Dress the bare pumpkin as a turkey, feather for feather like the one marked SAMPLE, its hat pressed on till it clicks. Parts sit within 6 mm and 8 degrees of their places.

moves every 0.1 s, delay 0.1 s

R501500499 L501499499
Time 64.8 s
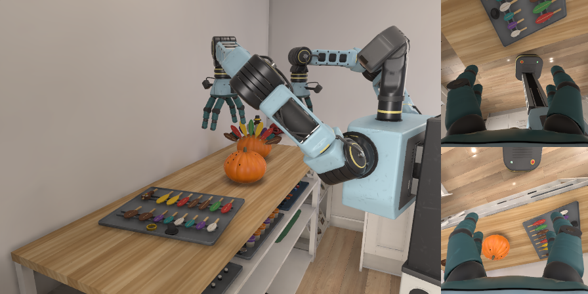C515 R571555555500600500429500430112t519434631i519566631m481566631r481434631e647508566 L504548506500600500571500570112t519566631i519434631m481434631r481566631e522513434

R501497500 L501497499
R501490500e499491500 L501490499e500491502
R502480500e499482500 L502480500e500482502
R502471499e499474500 L502471500e500473502
R502467499e499471500 L502467499e500470503
R502467499e498470500 L502467499e500470502
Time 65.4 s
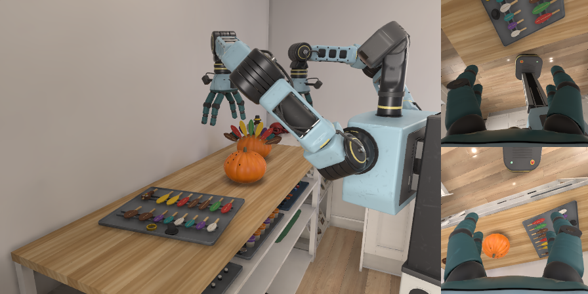C515 R571550556500600500429500430112t519434631i519566631m481566631r481434631e647504566 L504544506500600500571500570112t519566631i519434631m481434631r481566631e522509434

R501473499e499471501 L501472499e499471501
R501482500e499478501 L501482500e499478500
hold
hold
hold
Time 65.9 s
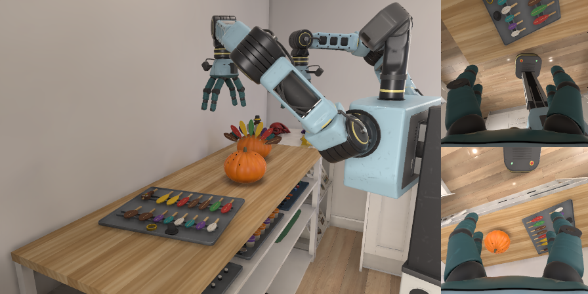C515 R571540555500600500429500430112t519434631i519566631m481566631r481434631e647494566 L504534506500600500571500571112t519566631i519434631m481434631r481566631e522499434

hold
B500500501
B501499506
B502497513
B503495521
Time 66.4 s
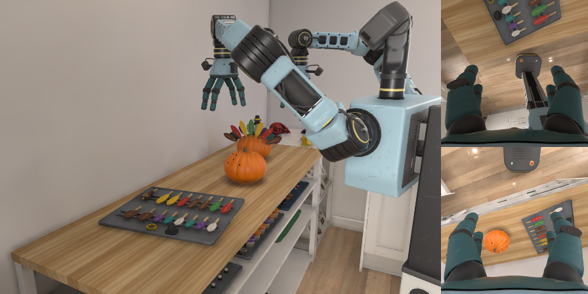C515 R570540555500600500430500429112t519434631i519566631m481566631r481434631e646494567 L504534505500600500570500571112t519566631i519434631m481434631r481566631e522499433

R501500500 B504493529
B505492538
B506491545
B508489552
B509488558
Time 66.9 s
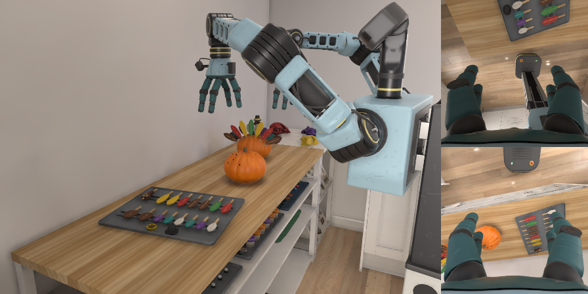C515 R561540552500600500439500420112t519434631i519566631m481566631r481434631e635494572 L501534494500600500561500580112t519566631i519434631m481434631r481566631e527499426

B509486564
B510485569
B511484574
B512484578
B512483581
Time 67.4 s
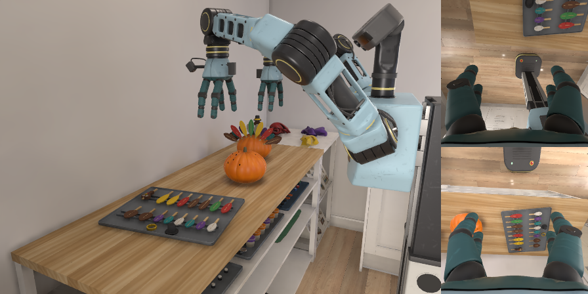C515 R543540543500600500461500408112t519434631i519566631m481566631r481434631e612494581 L500534472500600500539500592112t519566631i519434631m481434631r481566631e541499413

B513483584
B513482586
B513482587
B513482588
B514482587
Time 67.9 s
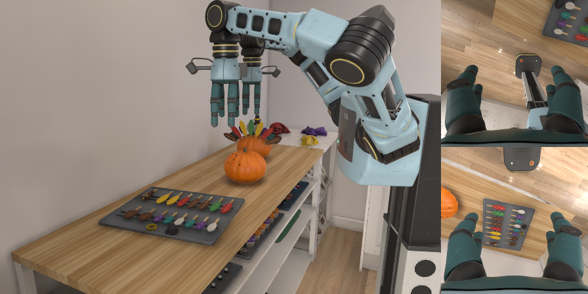C515 R525540525500600500490500400112t519434631i519566631m481566631r481434631e580494582 L505534444500600500509500600112t519566631i519434631m481434631r481566631e563499401

B513482586
B513482584
B512483581
B512484577
B511485573
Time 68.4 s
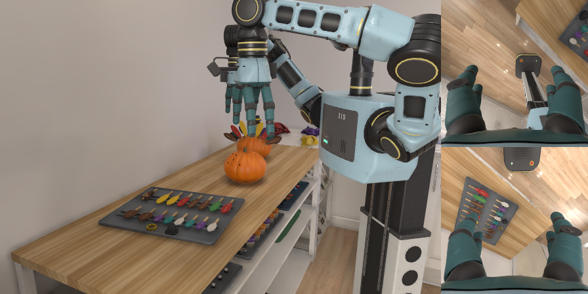C515 R513540504500600500521500402112t519434631i519566631m481566631r481434631e548494574 L519534421500600500479500598112t519566631i519434631m481434631r481566631e587499396

B510486569
B509487563
B508488557
B507489550
B506491543
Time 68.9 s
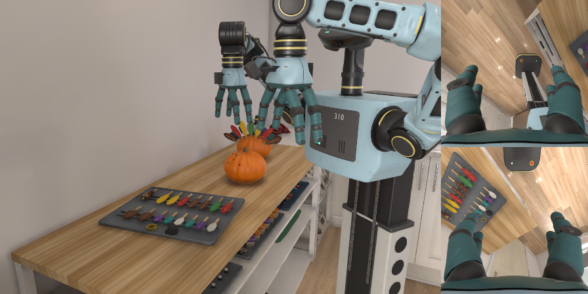C515 R510540485500600500543500410112t519434631i519566631m481566631r481434631e526494561 L534534406500600500457500590112t519566631i519434631m481434631r481566631e606499398

B505492536
B504494529
B503495521
B502497512
hold
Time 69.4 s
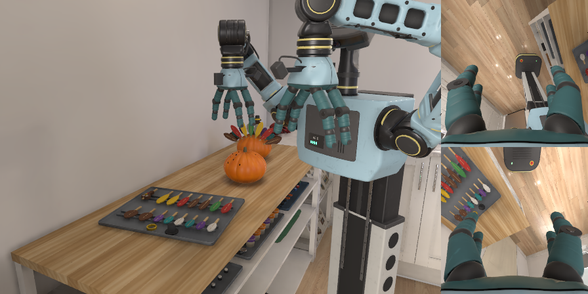C515 R509540477500600500552500415112t519434631i519566631m481566631r481434631e516494553 L542534400500600500447500585112t519566631i519434631m481434631r481566631e616499401

hold
hold
hold
hold
hold
R502500500499499499500
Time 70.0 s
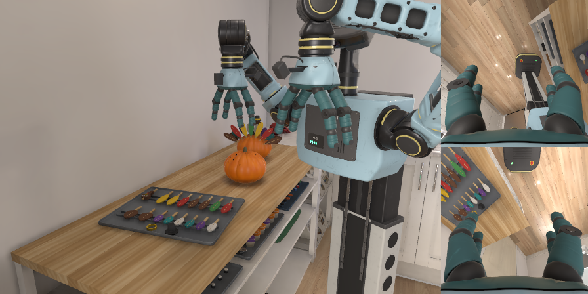C515 R509540476500600500553500415112t519434631i519566631m481566631r481434631e516494552 L542534400500600500447500585112t519566631i519434631m481434631r481566631e616499401

R505502497498497497500
R511506491496493493500
R519510484492489488500
R527512477488484483500
R535512471482480477500
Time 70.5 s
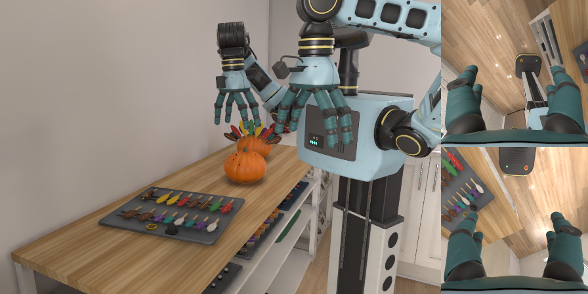C515 R513542473508600496559492420112t519434631i519566631m481566631r481434631e514495552 L542534400500600500447500585112t519566631i519434631m481434631r481566631e616499401

R543509466477477472500
R548503462470476468500
R550493461464477464500e466549496
R547480461458480461500e465557498
R537466463453486458500e466565501
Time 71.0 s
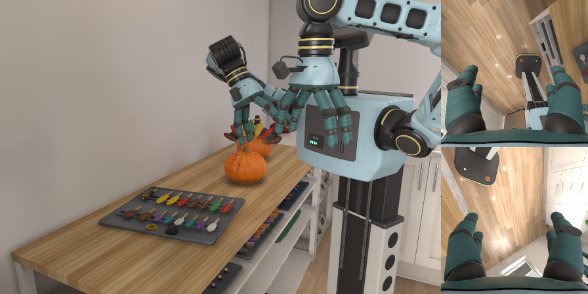C515 R531544458549583473567444451112t519434631i519566631m481566631r481434631e504507549 L542534400500600500447500585112t519566631i519434631m481434631r481566631e617499401

R521454466449493457500e470571505
R499445470446503457500
R472442475446514458500
R443445482449525459500
R415457491455535462500
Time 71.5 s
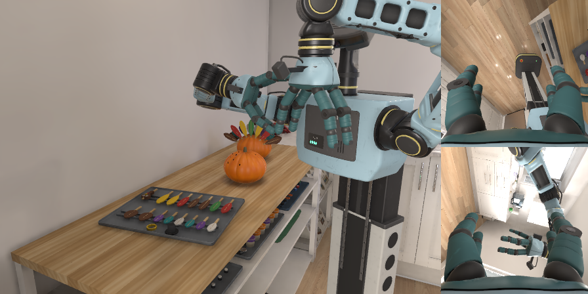C515 R535524444579514440524403509112t519434631i519566631m481566631r481434631e493532551 L542534400500600500447500585112t519566631i519434631m481434631r481566631e617499401

R391476500463544464500
R374500511473551468500
R365526522484556471500e519569537
R364551534495557474500e525561541
R371573545506556477500e530553542
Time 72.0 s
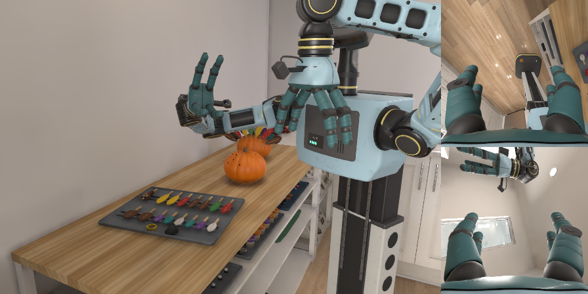C515 R491518445525457413500410544112t519434631i519566631m481566631r481434631e494561562 L542534400500600500447500585112t519566631i519434631m481434631r481566631e617499401

R384590555515552480500e533546542
R401602562523547482500
R420607567528540483500e535530539
R439607568531533485500e534522536
R457601568532526486500e532516533
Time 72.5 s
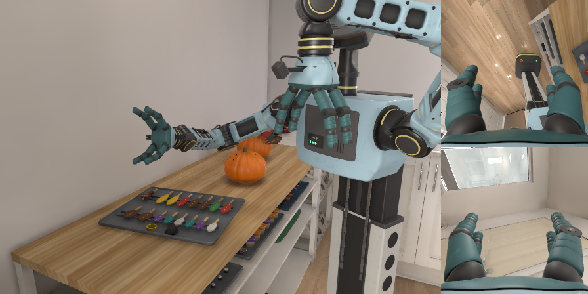C515 R447553466458480411500402522112t519434631i519566631m481566631r481434631e506577579 L542534400500600500447500585112t519566631i519434631m481434631r481566631e617499401

R472593564532520487500e528510529
R484582559530515488500e524506525
R493569552527511489500e520503521
R499556544523507491500e517501517
R502543535519505493500e513500512
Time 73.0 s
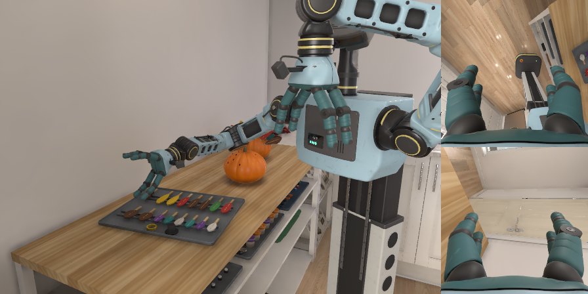C515 R437588489438522424485402484112t519434631i519566631m481566631r481434631e517581591 L542534400500600500447500585112t519566631i519434631m481434631r481566631e616499401

R503531526514503495500e509500508
R503519516509502497500e505500504
R502509508505501498500e502501502
R502503503
hold
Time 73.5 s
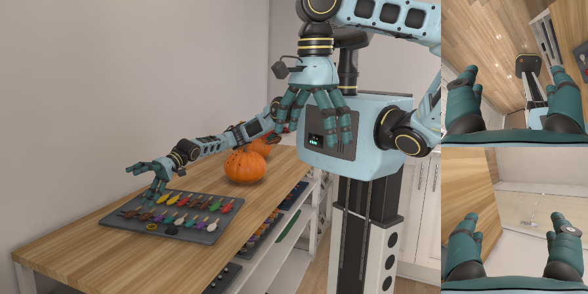C515 R438598498438536431479407470112t519434631i519566631m481566631r481434631e521581595 L542534400500600500447500585112t519566631i519434631m481434631r481566631e616499401

hold
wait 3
R502498500
hold
hold
R502499501
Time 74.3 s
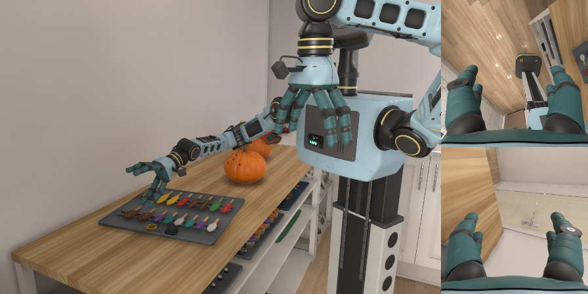C515 R438598498438537431479407470112t519434631i519566631m481566631r481434631e521581595 L542534400500600500447500585112t519566631i519434631m481434631r481566631e616499401

hold
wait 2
R501503515503505494500t500503500i500497500m500497500r500504500
R500509531507511487500t500512500i500488500m500488500r500512500
R495520549510520478500t500512500r500512500
R490530562513527471500t500511500i500489500m500489500r500511500
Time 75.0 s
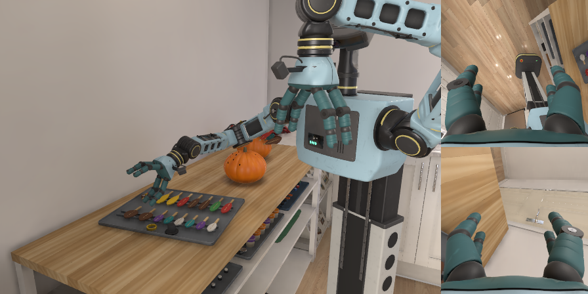C515 R438600503437544436470410468101t519442632i519559632m481559632r481441632e521579597 L542534400500600500447500585112t519566631i519434631m481434631r481566631e616499401

R486537571513533466500t500511500i500489500m500489500r500511500
R486539578513536463500t500511500i500489500m500489500r500511500
R489537582511537462500t500511500i500489500m500489500r500511500
R494534585509537462500t500511500i500489500m500489500r500511500
R499529588507536462500t500511500i500489500m500489500r500511500
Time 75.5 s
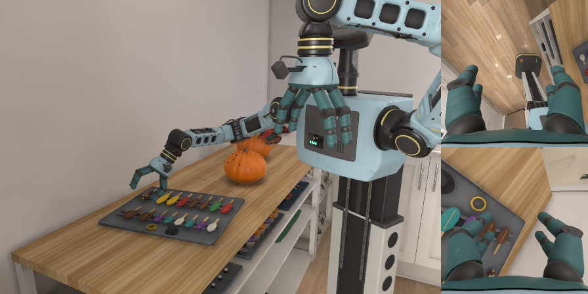C515 R432615532446579472423440479069t519459631i519543632m481543632r481457631e520575598 L542534400500600500447500585112t519566631i519434631m481434631r481566631e616499401

R504526590506535463500t500511500i500489500m500489500r500511500
R507521589505532465500t500511500i500489500m500489500r500512500
R510518586504530468500t500505500i500490500m500490500r500506500
R512515576504526473500t500504499i500494499m500494499r500506499
R513514565503522478500t500503499r500504499
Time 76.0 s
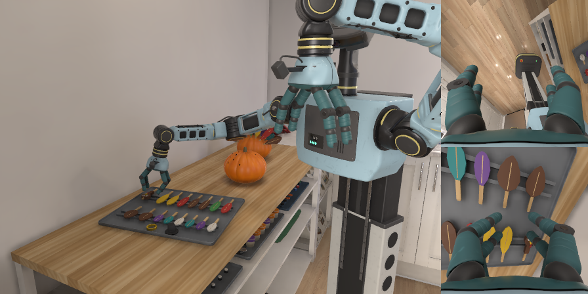C515 R434625566481598494403483516039t519473631i519528632m481528632r481471632e516572597 L542534400500600500447500585112t519566631i519434631m481434631r481566631e616499401

R512515548503517484500t500507499i500492498m500492498r500510498
R510516533503512489500t500502500i500497500m500497500r500503500
R507512519t500499500i500500501m500500501r500500501
R504507509i500502501m500502501r500497501
hold
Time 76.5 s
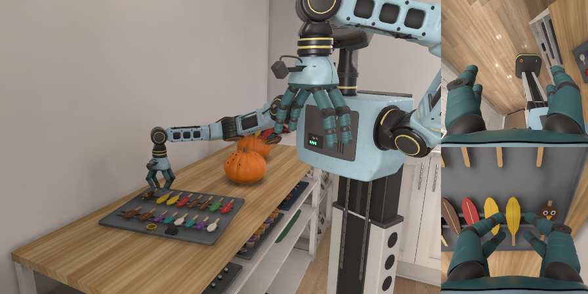C515 R437631583499600499406500534032t519476631i519524631m481524631r481476631e514572595 L542534400500600500447500585112t519566631i519434631m481434631r481566631e616499401

Rr500499500
hold
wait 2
R501507497
R501515495
R501522494
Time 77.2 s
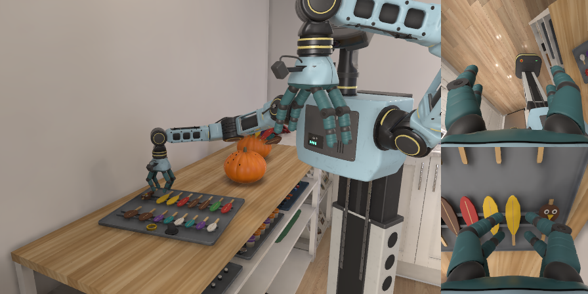C515 R437632583500600500406500535033t519475631i519525631m481525631r481475631e514572594 L542534400500600500447500585112t519566631i519434631m481434631r481566631e616499401

R500524495
R501522497500500500500
R501518498
R502513499
R502509499
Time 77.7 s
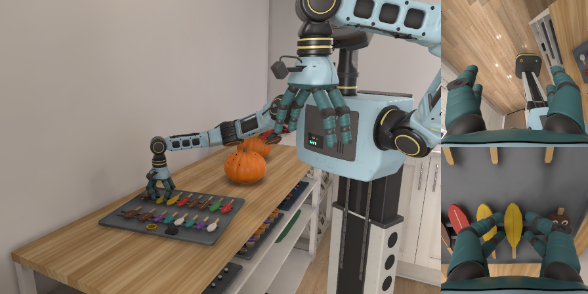C515 R437641582500600500406500535033t519475631i519525631m481525631r481475631e513576591 L542534400500600500447500585112t519566631i519434631m481434631r481566631e616499401

R501505500
R501503500
hold
hold
hold
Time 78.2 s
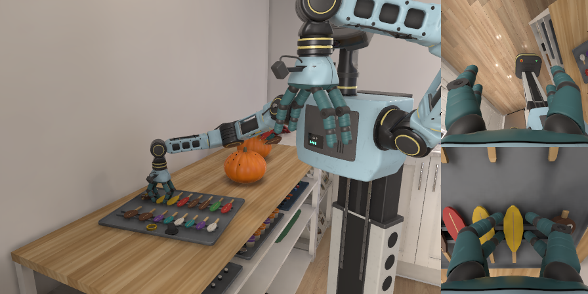C515 R437643581500600500406500535033t519475631i519525631m481525631r481475631e513577590 L542534400500600500447500585112t519566631i519434631m481434631r481566631e616499401

Rt500504501i500495500m500495500r500505500
hold
Rt500505500i500495500m500495500r500505500
Ri500499500m500499500r500501500
Rt500508497i500487496m500487496r500513496
Rt500516494i500475490m500475490r500525490
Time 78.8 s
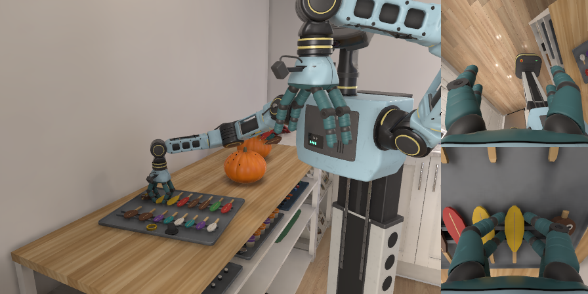C515 R437643581500600500406500535027t519479631i519522632m481522632r481477632e513577590 L542534400500600500447500585112t519566631i519434631m481434631r481566631e616499401

Rt500521491i500467483m500467483r500533484
Rt500518493i500472487m500471486r500529487
R502497500t500512496i500480491m500476490r500524490
R502495500i500481492
R502490500m500475489
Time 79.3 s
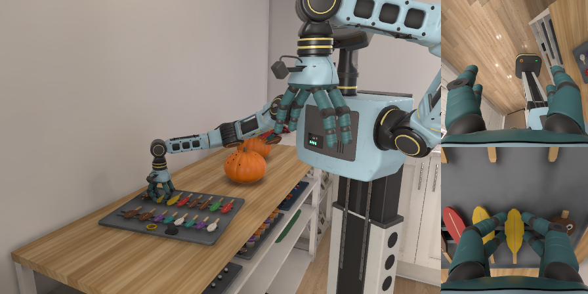C515 R437643581500600500406500535019t519482630i519518630m481521631r481479631e513577590 L542534400500600500447500585112t519566631i519434631m481434631r481566631e616499401

R502486500
R501482500
R501481500
R501483500
hold
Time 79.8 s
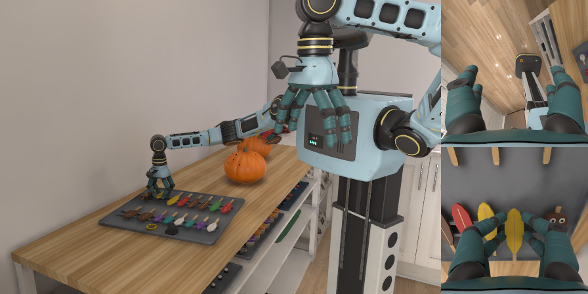C515 R437638582500600500406500535019t519482630i519518630m481521631r481479631e513575592 L542534400500600500447500585112t519566631i519434631m481434631r481566631e616499401

hold
R502497500
hold
hold
hold
R504492506494507501500
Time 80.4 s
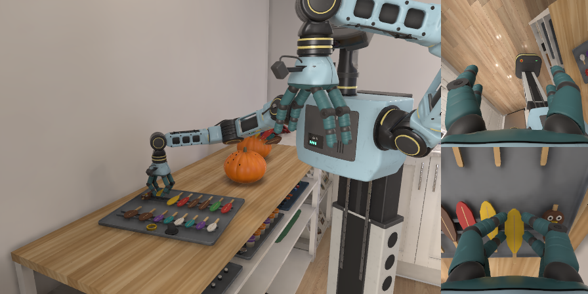C515 R437636582500600500406500535019t519482630i519518630m481521631r481479631e513574592 L542534400500600500447500585112t519566631i519434631m481434631r481566631e616499401

R507485514487513502500
R512481524479518503500
R517480531475521504500t499512496i501479491m501474488r501526488
R520480536475522505500t499514495i501477489m501471486r501529486
R524479539476523507500t499516494i501474487m501468484r501532484
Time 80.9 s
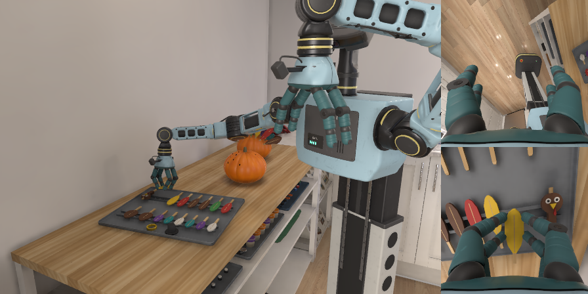C515 R440631588495598479414507551019t519482630i519517630m481521631r481479631e519572599 L542534400500600500447500585112t519566631i519434631m481434631r481566631e616499401

R529476544477526509500t499517493i501473486m501467483r501533483
R536473551479529511500
R544468559481533514500i501473486
R551465565483537518500
R557463567486539521500e583535493
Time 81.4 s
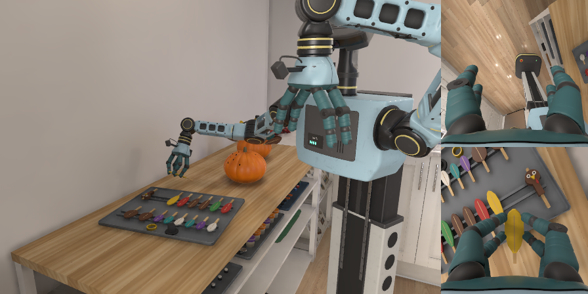C515 R451621605469585457436515576019t519482630i519517630m481521631r481479631e539578608 L542534400500600500447500585112t519566631i519434631m481434631r481566631e616499401

R560462567488540523500
R562462564490539524500
R563463561491538526500
R565464558491537527500
R566465555492536528500
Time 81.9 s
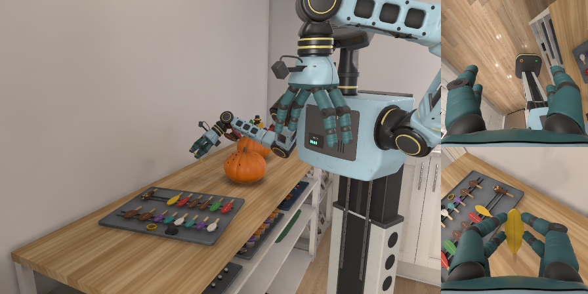C515 R473605631426562473478515596019t519482630i519517630m481521631r481479631e569591602 L542534400500600500447500585112t519566631i519434631m481434631r481566631e616499401

R567466552492535527500
R568467550493533527500
R569468548494532526500
R570470547495531525500
R569473544496529523500
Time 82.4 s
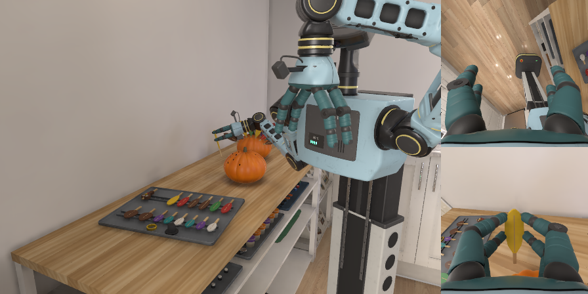C515 R498590653405529508516523596019t519482630i519517630m481521631r481479631e583600586 L542534400500600500447500585112t519566631i519434631m481434631r481566631e616499401

R568476540497528520500
R562481534497525517500
R555487528498521513500
R541496521498517511500
R529504515498513508500
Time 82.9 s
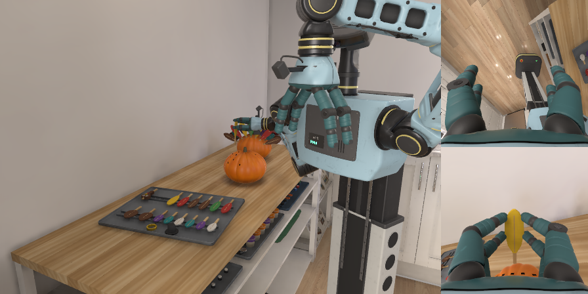C515 R523580668409507540540533586019t519482630i519517630m481521631r481479631e586604577 L542534400500600500447500585112t519566631i519434631m481434631r481566631e616499401

R516506509
Rt500514495i501477489m501471485r501529485
R502503501500502501500t500510497i501482493m501476489r501524489
Ri501482493m501475489r501524489
Ri501482493m501475489r501526489
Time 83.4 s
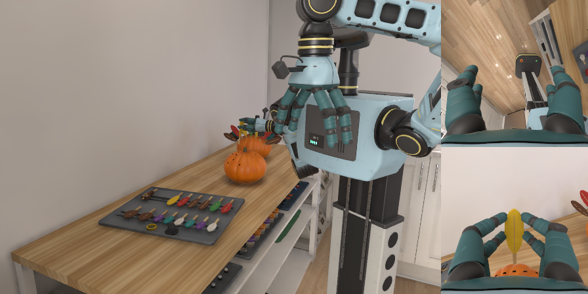C515 R528582671412503548546537581019t519482630i519517630m481521631r481478631e585606574 L542534400500600500447500585112t519566631i519434631m481434631r481566631e616499401

Ri501482493m501475489r501526489
R501500500
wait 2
R500501500
R499502499500499501500
R499504498
R499505497
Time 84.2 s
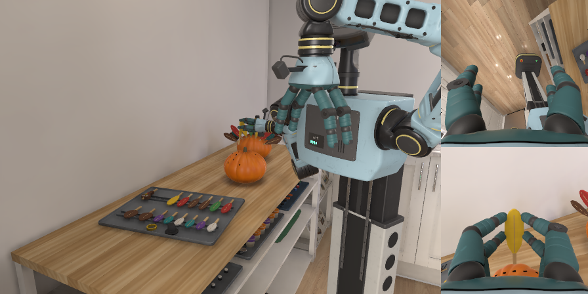C515 R528582671412503548546537581019t519482630i519517630m481521631r481478631e585606573 L542534400500600500447500585112t519566631i519434631m481434631r481566631e616499401

R499506497
R499507497
R499507497
R499507497
R499507497
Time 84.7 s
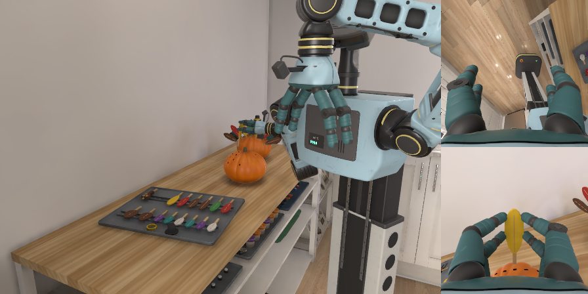C515 R528584670412502548545537581019t519482630i519517630m481521631r481478631e584607572 L542534400500600500447500585112t519566631i519434631m481434631r481566631e616499401

R499507498
R499507498t499510497i501482493m501475489r501526489
R499507498i501482493m501475489r501526489
R500508497i501482493m501475489r501526489
R500508497i501482493m501475489r501526489
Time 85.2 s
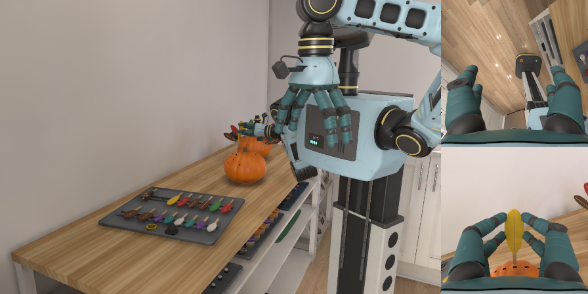C515 R527587669412502548545537581019t519482630i519517630m481521631r481478631e583608570 L542534400500600500447500585112t519566631i519434631m481434631r481566631e616499401

R500508497i501482493m501475488r501526489
R499507498
R499507498
R499507498i501483493m501475489r501526489
R499507497
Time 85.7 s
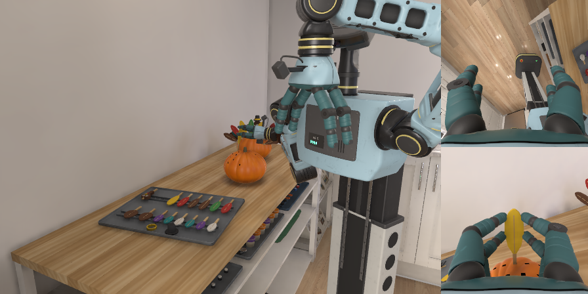C515 R526590668412502548545537581019t519481630i519517630m481521631r481478631e583609569 L542534400500600500447500585112t519566631i519434631m481434631r481566631e616499401

R499507497
R499507497
R499507498
R500508498
R500508498
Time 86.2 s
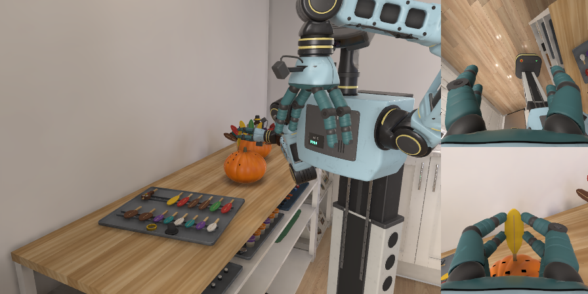C515 R526593667412502548545537581020t519481630i519517630m481521631r481478631e582609567 L542534400500600500447500585112t519566631i519434631m481434631r481566631e616499401

R500508497
R499506498i501483493m501475489r501526488
hold
R500502499
hold
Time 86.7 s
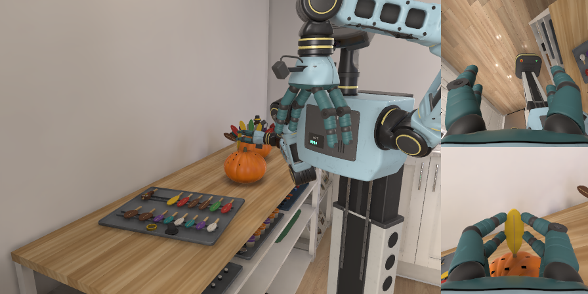C515 R525596666412502548545537581020t519481630i519517630m481521631r481478631e581610566 L542534400500600500447500585112t519566631i519434631m481434631r481566631e616499401

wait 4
R500500501
hold
hold
hold
Rt500508498i501486495m501479492r501521492
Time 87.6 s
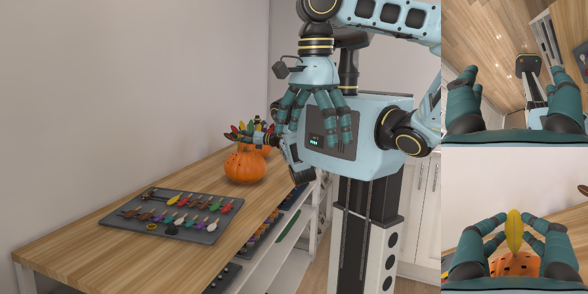C515 R525596666412502548545537581020t519481631i519517630m481521631r481478631e581610566 L542534400500600500447500585112t519566631i519434631m481434631r481566631e616499401

Rt500503499i500495498m500492497r500508497
Rt500499500i500501500m500501500r500499500
Rt500497500i500503500m500503500r500497500
Rt500496500i500503500m500504500r500497500
hold
Ri500503500m500501500
Rt500498500i500504500r500501500
Rr500501500
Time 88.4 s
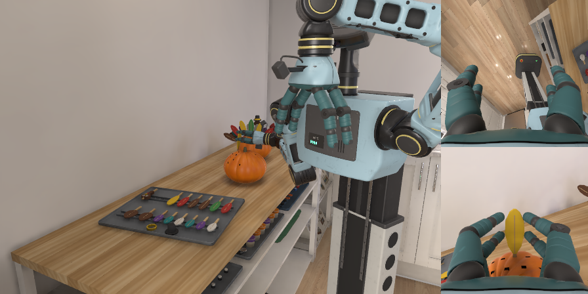C515 R525596666412502548545537581029t519477631i519521631m481525631r481474631e581610566 L542534400500600500447500585112t519566631i519434631m481434631r481566631e616499401

R502500499
R505500497
R509500495
R513499492501499500500
R515494480502495494500
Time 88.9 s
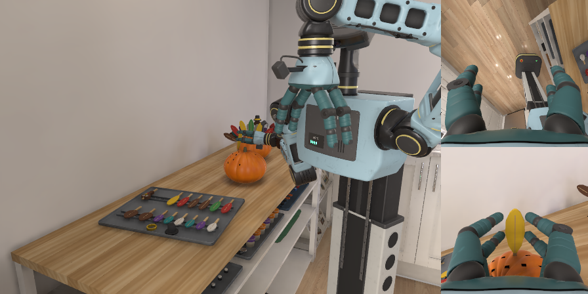C515 R526596665412502548545537581033t519475631i519525631m481525631r481475631e582610565 L542534400500600500447500585112t519566631i519434631m481434631r481566631e616499401

R513488466505489487500r500499500
R499483452508481478500
R482483443510473472500
R465489438512468468500
R454498437512465465500m500501500
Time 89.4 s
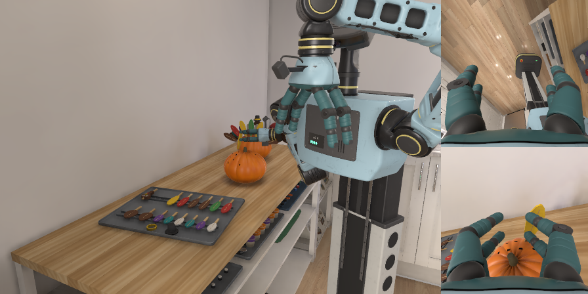C515 R528592652407516534537523590033t519475631i519525631m481525631r481474631e591607562 L542534400500600500447500585112t519566631i519434631m481434631r481566631e616499401

R448507437512464465500
R445513438512464464500
R445519438513464465500
R445524439513465466500
R447528439514465467500
